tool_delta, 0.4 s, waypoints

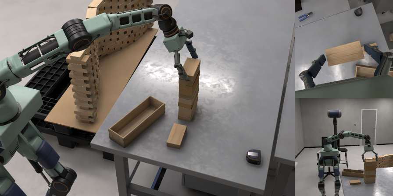R 157 1045 1336, 44 88 -15, -35 1 -94, 138. Camera 1306, -2 67 74, 100 3 0

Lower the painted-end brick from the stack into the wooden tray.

R500500500500500499470
